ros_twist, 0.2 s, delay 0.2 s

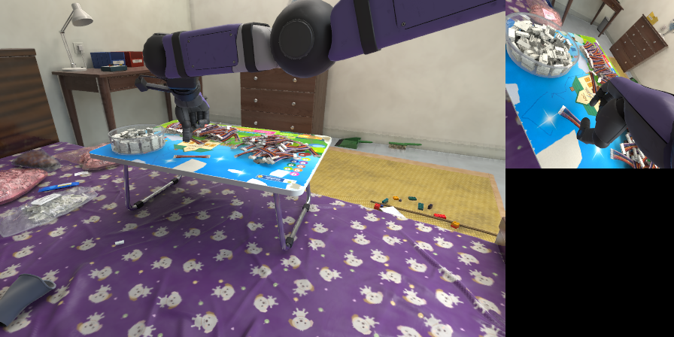R 683 -184 263, -5 4 -100, 46 -89 -6, 12, tips 18 27 108, 17 70 111, 6 37 87, -9 31 78, -18 33 70. Base. Camera 244 413 494, 37 -84 -40, -92 -40 -1

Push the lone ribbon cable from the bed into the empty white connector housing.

twist: {linear: {x: 0.000, y: 0.000, z: 0.000}, angular: {x: 0.00, y: 0.00, z: 0.00}}
gripper: {position: 0.064}
thumb: {thumb_x: -0.001, thumb_y: -0.018, thumb_z: -0.003}
index: {index_x: -0.003, index_y: 0.016, index_z: -0.007}
middle: {middle_x: 0.000, middle_y: 0.000, middle_z: 0.000}
ring: {ring_x: 0.000, ring_y: 0.000, ring_z: 0.000}
little: {little_x: 0.000, little_y: 0.000, little_z: 0.000}
cmd_vel: {linear: {x: 0.000, y: 0.000}, angular: {z: 0.00}}
